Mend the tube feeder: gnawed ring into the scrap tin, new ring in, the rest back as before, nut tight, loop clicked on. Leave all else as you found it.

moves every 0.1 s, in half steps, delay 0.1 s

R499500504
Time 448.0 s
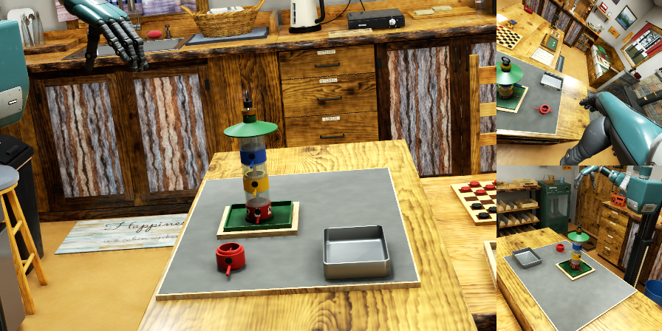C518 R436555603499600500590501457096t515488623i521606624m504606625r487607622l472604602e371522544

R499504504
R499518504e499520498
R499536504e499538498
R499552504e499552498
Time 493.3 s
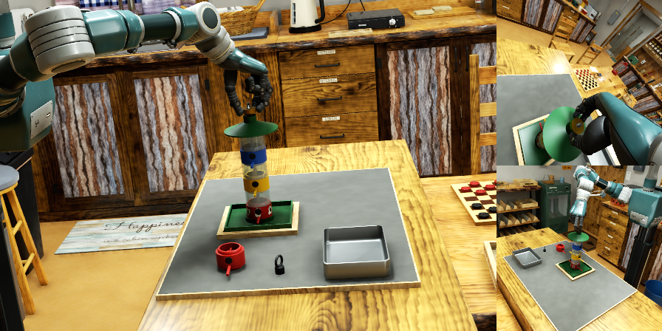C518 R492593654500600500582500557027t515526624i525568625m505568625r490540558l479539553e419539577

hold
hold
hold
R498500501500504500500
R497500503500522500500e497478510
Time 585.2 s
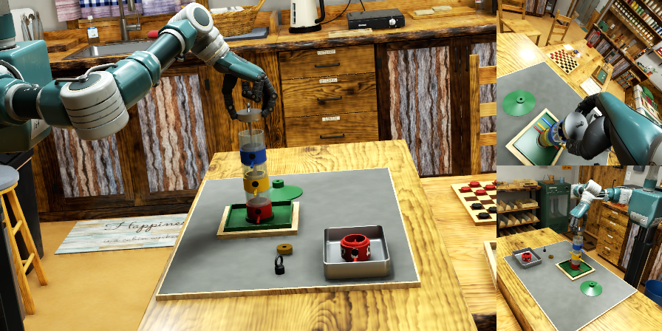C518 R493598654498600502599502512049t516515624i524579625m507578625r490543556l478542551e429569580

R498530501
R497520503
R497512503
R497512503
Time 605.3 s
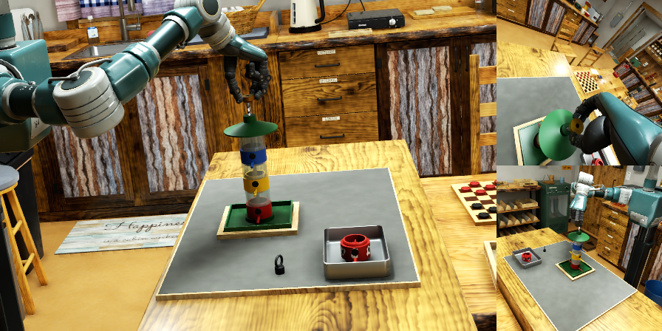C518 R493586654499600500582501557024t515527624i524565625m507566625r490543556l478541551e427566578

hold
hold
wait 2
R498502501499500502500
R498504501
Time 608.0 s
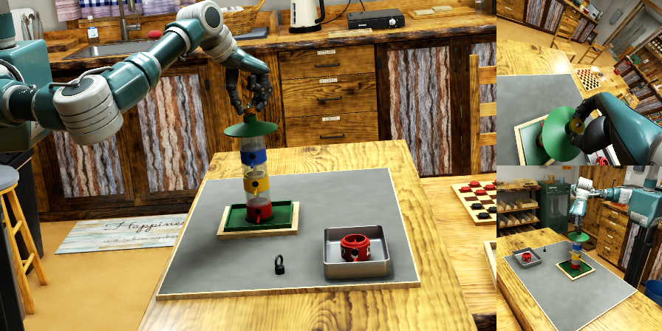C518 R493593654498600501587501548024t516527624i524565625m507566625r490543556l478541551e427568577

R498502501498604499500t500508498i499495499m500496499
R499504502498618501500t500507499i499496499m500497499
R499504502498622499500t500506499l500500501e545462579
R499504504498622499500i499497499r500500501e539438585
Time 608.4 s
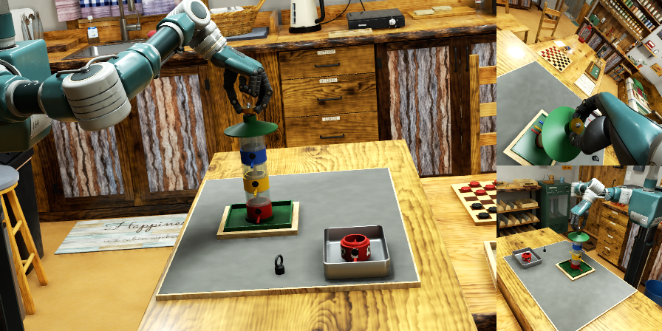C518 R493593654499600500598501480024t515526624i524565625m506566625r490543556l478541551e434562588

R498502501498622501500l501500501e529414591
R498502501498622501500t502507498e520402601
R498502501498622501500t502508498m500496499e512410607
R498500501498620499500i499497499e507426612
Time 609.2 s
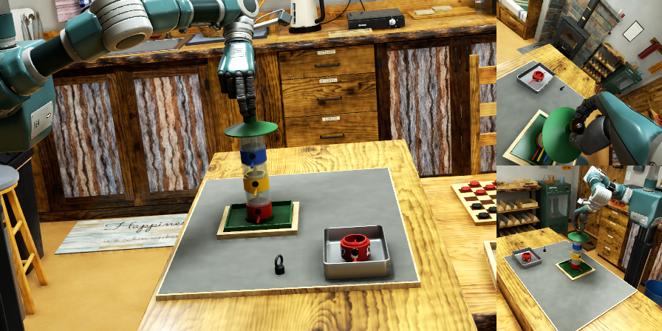C518 R493593654499600500480500402025t515526624i524566625m506567626r490543557l479541552e438536624

R497498503500466500500t500498500i500502500m500502500
R496498501500422500500t500498500i500503500m500502500
R496498501500396500500m500502500
R498498501500382500500i500503500m500502500r500498503l500498502
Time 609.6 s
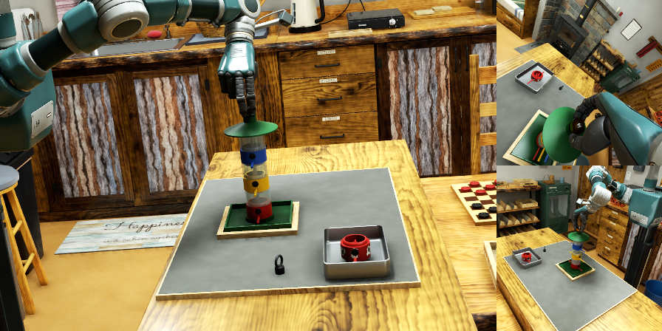C518 R493593654499600500508500400030t514523624i524568625m506570626r490543557l479541552e434529618

R498498501500380500500r500498504
R498498501502380499500r500499504l501498503
R498500501502382501500r500499504l501498503
R497498503500382500500r500500504l500500502
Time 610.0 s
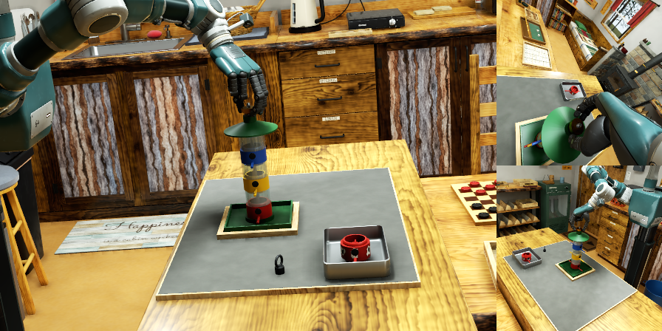C518 R493593654499600500579501439033t515523624i524571625m506571626r490541561l479539555e427527598

R497498503501382498500r500500502l500500502
R499498504502388499500r500500502
R500500500502396501500m500499500r500500502l500500503
R500500500502410501500t500505500i500496500m500495500
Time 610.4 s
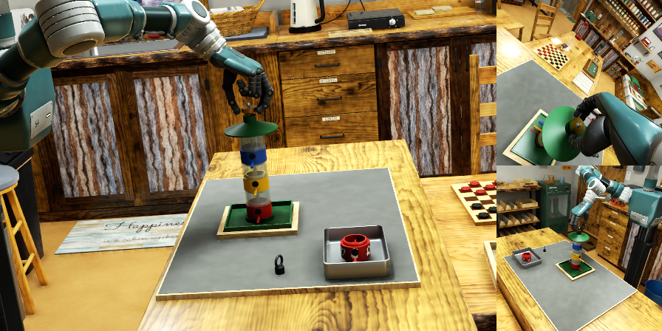C518 R493593654499600499600501506033t515523624i524571625m506571626r490541564l479539557e422534583

R499500502502426499500r500500501
R499500502501466498500i500496500
R499500502500514500500t501506498i499497499m500496498r500500499e498486506
R497500503499558502500t502516495i499493498m500493497r500500497l501501498
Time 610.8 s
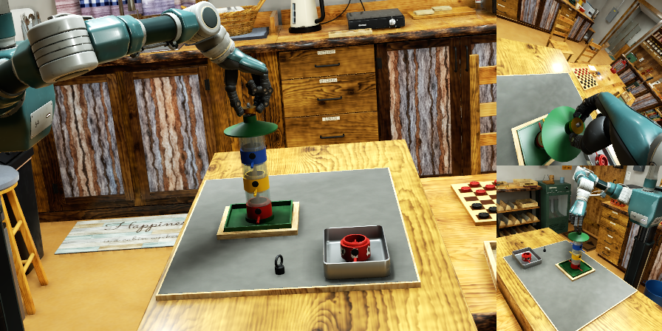C518 R493593654500600500586500551026t515526625i524568625m506567626r490540566l478539559e420540577

R496500505500584500500t502517495m500493497
R498498506500598500500t503518495i499492498m500493498r500500497l501501497
R498498506498608499500t504519494i498491497m499492497r500500497
R501498504498616499500t505522493i498489497m499490496r500500497l500500498e536458597
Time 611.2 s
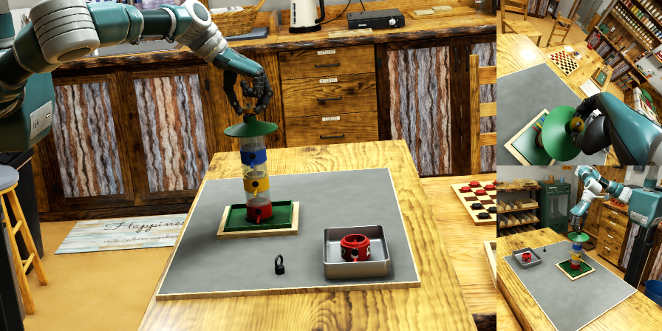C518 R493594654499600500600501496022t513528624i524567625m506565625r490541563l479540557e423531587

R501498504498622499500r500500497l500500498
R501498502498622499500m500492497r500500497l500500498
R501498502498622499500t505521493i499491497m500493497l500501498
R501498502498622499500t506519494i499493498m500494498r500501497l500501498
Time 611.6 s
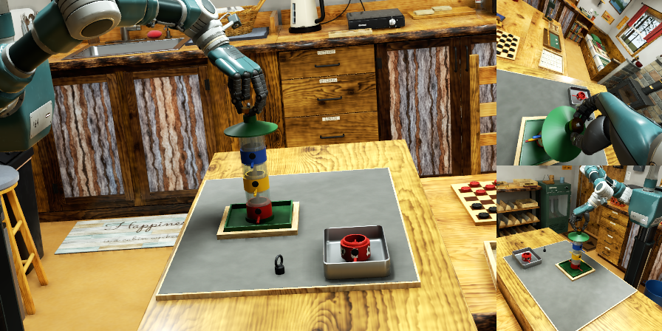C518 R493594654499600500572501431022t513528624i523566625m506564624r490540560l479540554e429527603

R501498502500622500500t506516495i499494498m500495498l500501498
R499498502499614502500t504511497i500496499m500497499r500500499l500500499
R500498500499594502500t501502500i500498500m500499500r500499501l500500501e523534566
R500498500498560499500t500499500i500500499m500500499
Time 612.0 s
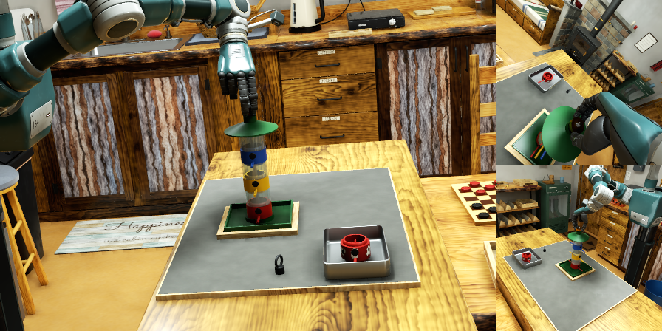C518 R493593654499600501491500400023t512528624i524567625m506565625r490541557l478541552e437534624

R499498502498508499500t501499500i500501500m500501500r500500501
R498500501500458500500t501499500i500502500
R496498501500418500500t501498500i500503501m500501500
R496498501500394500500t500497500m500502499
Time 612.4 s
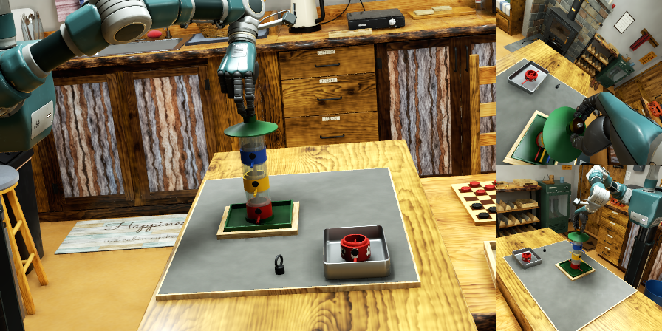C518 R493594654499600500487500401027t512526624i524568625m505567625r490541558l478541553e437533624

R498498501500382500500i500501500
R498498501500380500500i500499500m500501500
R498498501500380500500e463494399
R497500503500382500500t501500500i499500500m500501501r500500502l500500502
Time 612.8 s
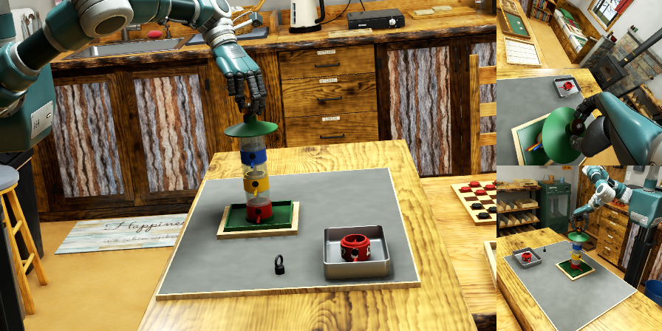C518 R493593654499600499568500427031t512523624i524569625m505569624r490541558l478541553e429527602

R497500503502382501500t502499500i500501500r500498503l500500503
R498500501502384501500m501501500l500500502
R498500499502390501500i501501500m501501500r500500502l500500502e469546417
R498500501502398499500t501501500i500499500m501499500r500501505l501498504
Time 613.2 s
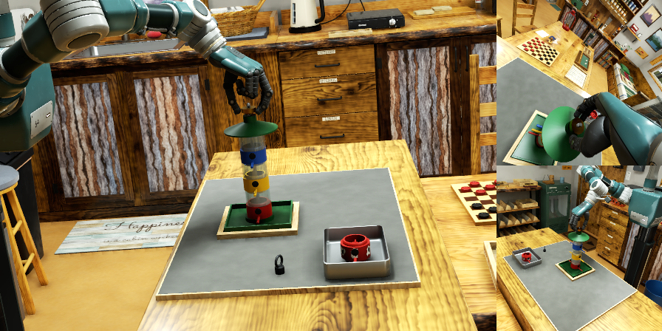C518 R493593654499600499600501500033t514522624i523570625m506570625r491539561l478541556e422534583

R499498504502414499500t501504500i500496500m500496500
R501500502502432501500
R501500502500476500500t501503500
R499502502500522500500t500501500
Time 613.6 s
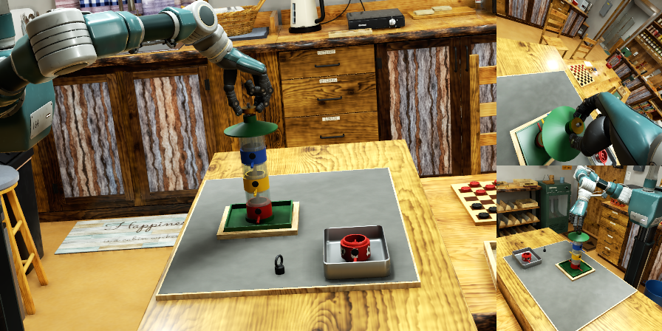C518 R493593654499600500585501553027t515525624i524567625m506567625r491540566l479539560e420541577

R497498503500564500500t501510498i499496499m500496499r499501498l500500498
R495500503500586500500t502518496i499492498m500493498r500500497e510448546
R497500503500602500500t503520494i499490497m500492496r500500497l501500497
R499498504498612499500t504521493i499489496m499491496r500500497
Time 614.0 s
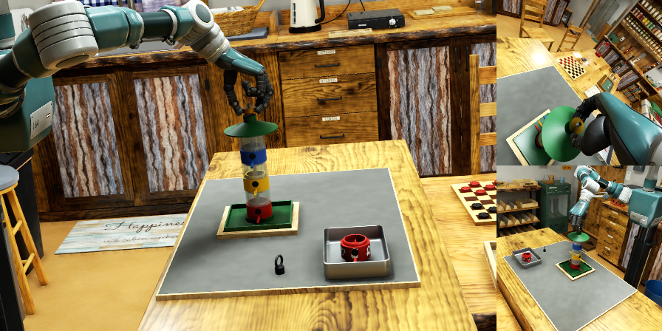C518 R493593654499600500599501511024t514527624i524566625m506565625r490540564l479539558e422532584

R501500504498618499500t504521493i498488496m499490496r500500497l501501497
R501498504498620499500i498489497r500500497e540474611
R501498504500622500500t505522493m500492497r500500497l500500498
R501498502498622501500r500500497l500500498
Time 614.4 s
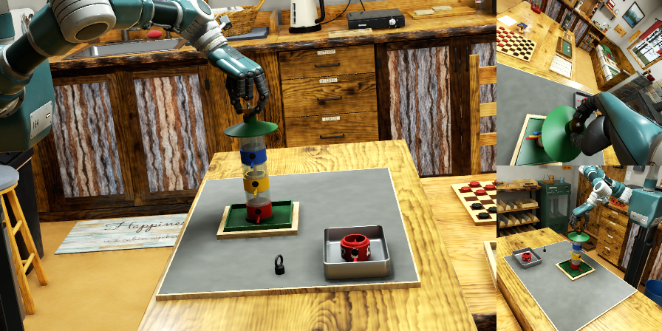C518 R493594654499600500576501436023t513527624i523565625m506564624r490540560l479540555e429526604

R501498502498622501500
R501500502498622501500t505520494i499491497m500493497r500501498l500501498
R499500502500610500500t503511498i499495499m500496499r500501499l500500499
R499500502500588500500t500501500i500499500m500499500r500500501l500500501
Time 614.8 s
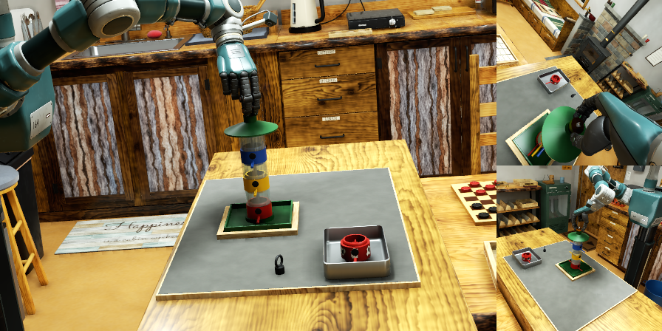C518 R493594654499600500504500400023t513527624i524565625m506565624r491540558l479540552e436532622

R499498502500560500500t501499500i500501500m500500499
R498500501499530502500t501499500i500501500m500501500
Rt501499500i500502500m500501500
Rt500498500i500503500m500502500
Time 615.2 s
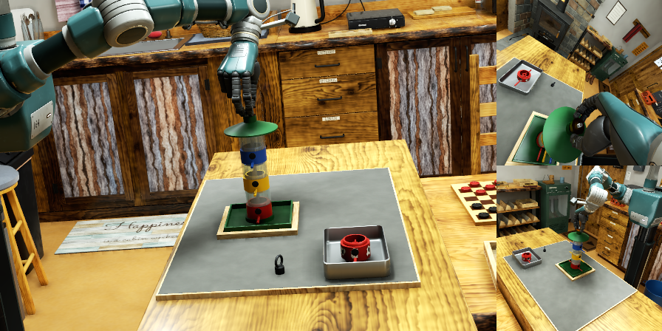C518 R493594654499600500469500405027t512525624i524567625m506567625r491540559l479540553e438535626

Rt500498500
Ri500501500
Rt501499500i500501500m500501500r500500502l500500502
R498498501501490498500t502499500i500501500m500502500r500499503l501498503e498490501
R498498501501468498500r500500502
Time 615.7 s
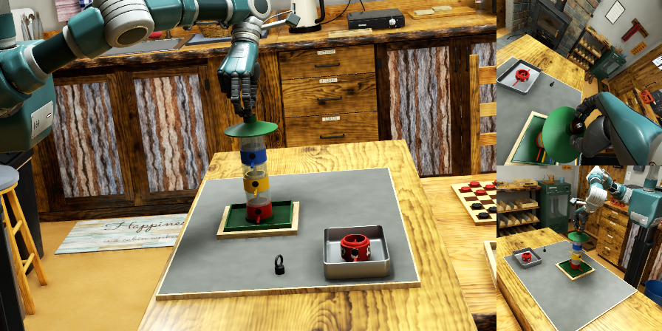C518 R493594654499600500469500405031t513523624i524569625m506569625r491540559l479540554e438536626

R498496501501440498500i500501500r500500502l500499503
R498498501500410500500r500500502l500500502
R498498501500390500500t501500500
R498498501500382500500r499500502l500500501
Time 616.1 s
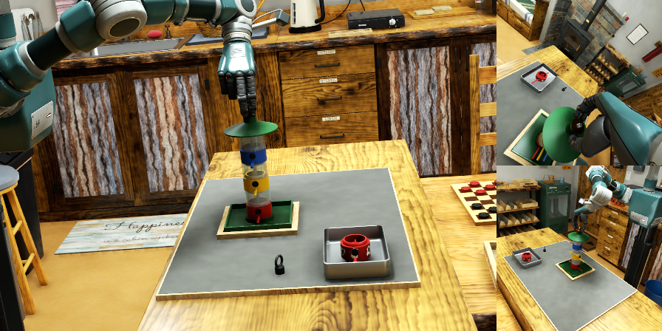C518 R493593654499600500517500401034t514522624i524571625m506571625r491540563l479538558e434528616

R498498501501382498500
R498500501501382498500r500500502l500501501e462498396
R497500503500380500500
R497498503500380500500r500501501
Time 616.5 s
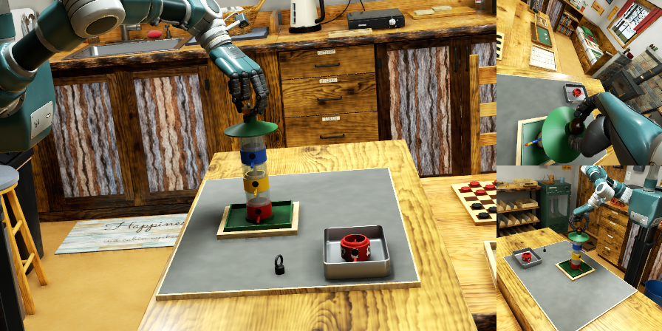C518 R493593654499600500578501437034t515522624i524571625m506571625r490540565l479538559e428527601

R498500501500384500500l500500501
R498500499502392501500
R499500502502402501500t500502500i500498500m500499500e479548438
R501498502502418499500t500504500i500496500m500496500
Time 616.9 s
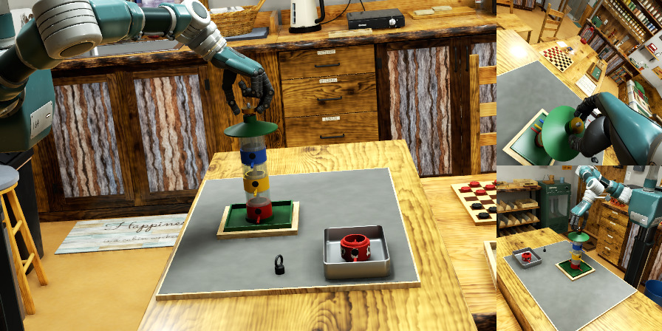C518 R492593654499600499599501513034t515522624i524571625m506571625r490540566l478539560e421534582

R501498502502438499500
R499502502500484500500t500503500i500497500m500496500
R498500501500532500500i500499500m501500500
R497498503500570500500t501512498i499495499m500497499r500500498l501500498
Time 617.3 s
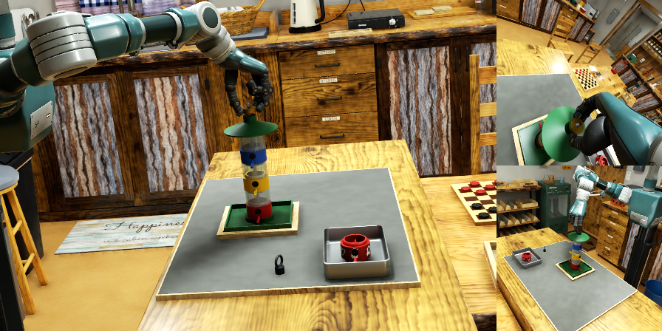C518 R493593654499600500586501551027t515525624i524567625m506567625r490540566l478539560e420540577

R497500503500590500500t502517496i499492498m500494498r500500497e512448549
R499500504500604500500m499492498r500500497l501501497
R499500502500612500500t502518495i499489497m500490497r500500497
R499500502500618500500t502520494i498489497m500489496r500500497l501500497e537464601
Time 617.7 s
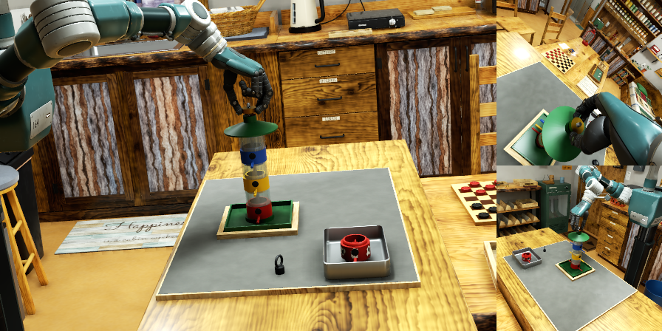C518 R493593654499600501599501487024t515527624i524566625m506566625r490540563l479540557e424529590

R499500502498620501500t503523493i498488497m500489496r500500497l500500498
R499500502498622501500t503521493i498490497m499490496r500500497l500500498
R499500502499622502500t503519494i499492498m499492497r500501497l500500498
R498500501500622500500t503516496i499494498m500494498l500501498
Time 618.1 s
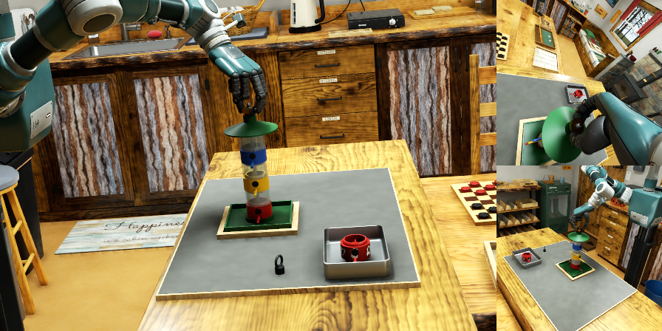C518 R493593654500600500558500418023t514527624i524565625m506566625r490540559l479540554e431527611

R498500501499620502500t503513497i499495499l500500498
R498500501499606502500t501506498i499498499m500497499l501500500
R498500501499582502500t500501500i500499500m499500500r500499501l500499501
R498500501500538500500t500499500i500501500m500501500
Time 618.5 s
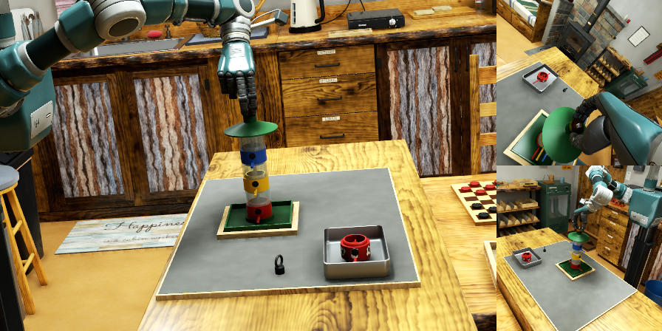C518 R493593654500600500484500401025t514526624i524565625m506566625r490541558l479540553e437533625

R497500503500488500500t501499500i500502500m500501500l500500501e496492501
R495500503502438501500t501498500i500502500m500502500
R495500503502404501500t501497500i500503500m500503500
R498498501500386500500m500502500
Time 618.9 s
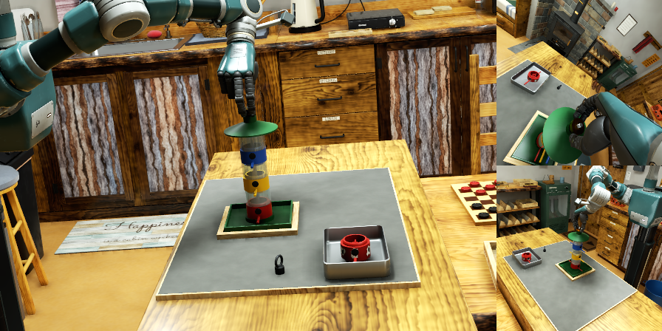C518 R493594654500600500501500400029t514524624i524567625m506569625r490540559l479540554e435529619

R498498499500382500500i500503500r500500502l500500502
R498498501500382500500m500501500l500500503
R497500503500382500500l500500503e461500398
R497500503500380500500r500500502l500500503
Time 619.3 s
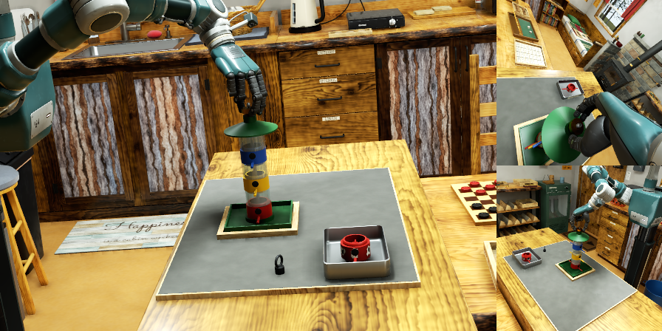C518 R493593654499600500574501432033t514522624i524571625m506571625r490540561l478540556e428526601

R497500503502380501500
R499498502502386501500r500500502
R500500500502394499500m501500500r500500502l501500501e474548422
R499500502502404499500t500504500i500496500m501496500r500500503
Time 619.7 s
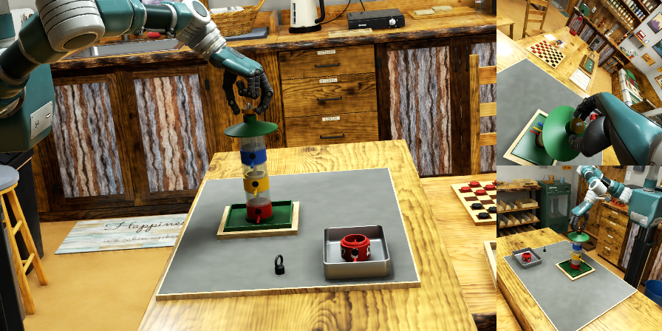C518 R493593654499600499600501507034t515522624i524571625m506571625r490540563l478540558e421533582

R499500502502420499500t500505500i500495500m500495500
R499500502500448500500
R499500502500496500500t501503500i499499500m500499500
R497500503500540500500t501511497i499495498m500496498r500501499l500500499
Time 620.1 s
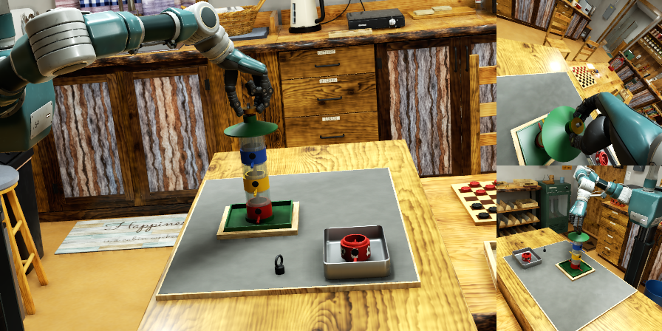C518 R493593654500600500586500551027t515526624i524568626m506567625r491540565l479540559e420540577

R497500503500574500500t502521493i498491497m500492496r500500497l500500497
R497498503500592500500t503523492i499489497m500490496e514450554
R499498504500606500500t504523493i498487497m500489497r499500497
R501498504500614500500r499500497l501501498e532452594
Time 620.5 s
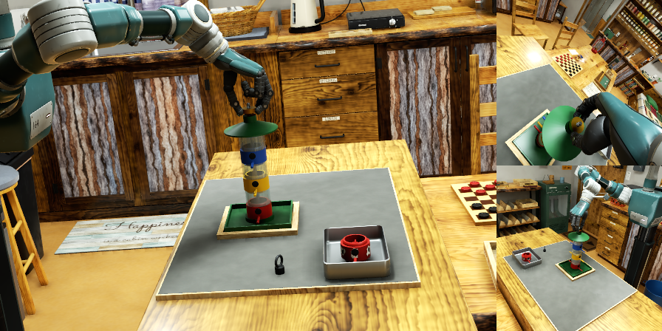C518 R492594654499600500600501503022t513529623i524567625m506566624r491540563l479540556e422530586

R501498504498620499500t505521493l501501498
R499498504498622501500t505519494i499491497m499493497r500501497l500501498
R499498502498622501500t505513496i499494498m499496498l500500498
R499498502498622499500t505509498i499496499m500498499r500501497l500500498
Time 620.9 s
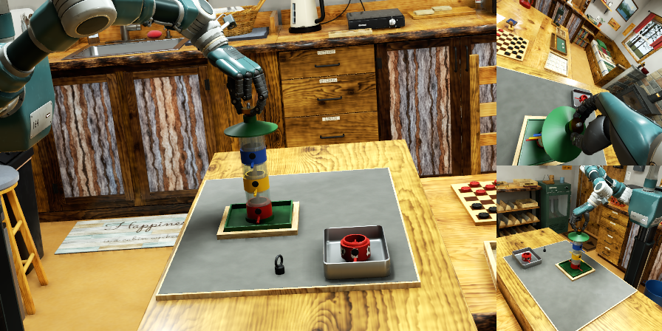C518 R493594654499600501571501429022t513528624i524566625m506565625r490541559l479541554e430526607

R499498502498622499500t505507499i499497500m500499500l500501498e535522601
R499498502500620500500t504507499l500500499
R499500502499602502500t501503500i500499500m500499500r500500501
R499500502499578502500t500500499i500500499m500499499l500499501
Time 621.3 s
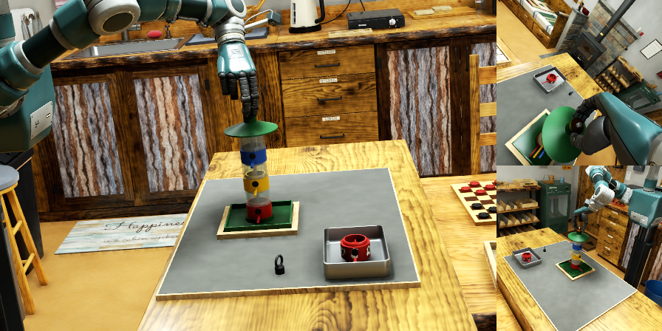C518 R493593654500600501497501400024t513527624i523566626m506566625r490541557l478541552e436531623

R498500501500528500500t500499499i500501499m500500499
R498500501500478500500t500499500i500502500m500501500
R496498501500430500500t501498500i500503500m500502500
R498498501500402500500t500497500m500503500
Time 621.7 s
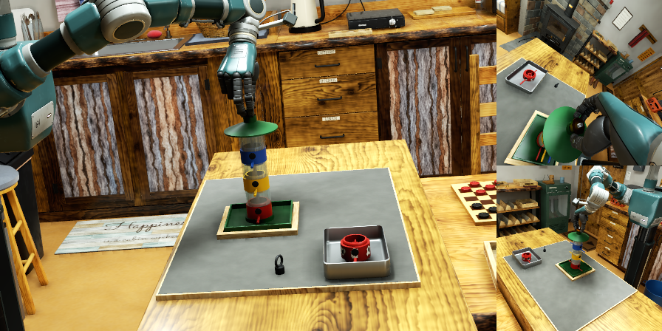C518 R493594654499600500482500402027t512525624i523568625m506567625r490541558l478540553e437532625

R498498501501386498500e469464423
R498498501501382498500t501499500r500500502l501500502
R496498501500380500500i500501500m500501500r500499504
R497498503500380500500t502500500r500499504
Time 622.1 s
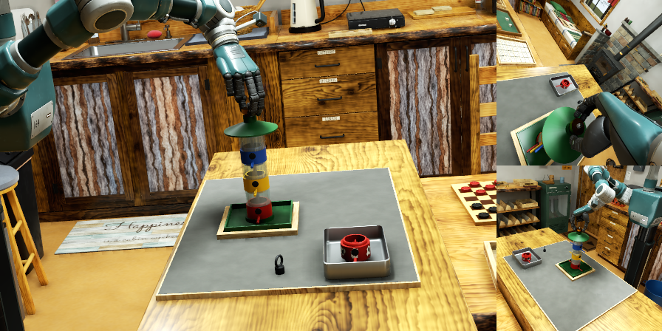C518 R493594654499600500562501421032t513522624i523570625m506570625r490541560l478540554e429525605

R497500503500382500500t502500501m500501501r500499504l500500502
R498500501501382498500r500501503e463534399
R498500501500388500500i500501500r500500502l500500502
R499498502502396501500r500500502l500500502
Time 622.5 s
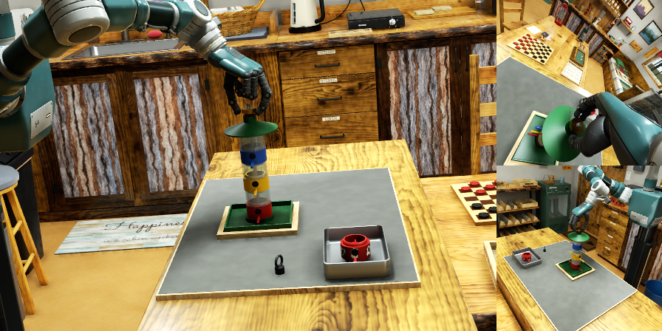C518 R493594654499600499600501492033t515522625i524571625m506571626r490540564l478540556e422531585

R499500502502408501500t500505500i500496501m500495500l501499503
R502500501502422499500i500496501
R499500502502444499500i500495500
R499500502502472501500t500506499i500498499m500497499
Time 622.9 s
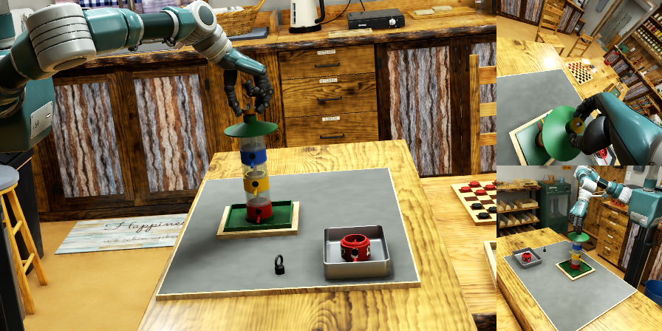C518 R493593654500600500586500551027t515525625i524568626m506567626r490540566l479539559e420540576

Rt501515496i499495498m500494497r500500497l500500498
Rt501514496
Ri499494499r500500497l501500497
R499498504500504500500t501515496i500493498m500494498r500500497
